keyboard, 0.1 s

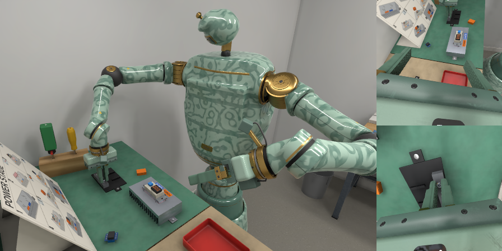R -320 537 726, 0 100 0, -74 0 -68, 10. L 60 307 437, -75 54 38, 61 33 72, 110. Base. Camera 572, 1 38 93, 100 -4 0

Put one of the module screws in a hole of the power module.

R> r6 x3
